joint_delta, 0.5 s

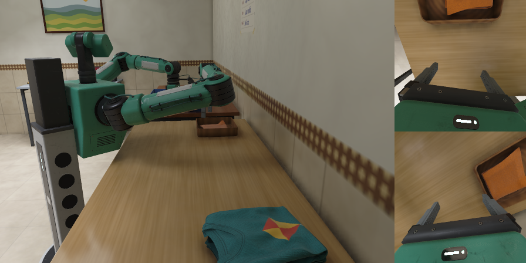R joints 111 51 -97 108 107 -94 -65, 539 -244 157, -1 3 -100, 85 53 1, 108. L joints 115 21 -101 100 112 -83 25, 538 21 155, 2 -2 -100, -77 -64 0, 108. Torso joints 474. Base. Camera -428 -1305 497, 62 73 -29, 76 -65 -2

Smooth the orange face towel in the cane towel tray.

R517551509596508488597502 L506577503563501476462502 B500500500
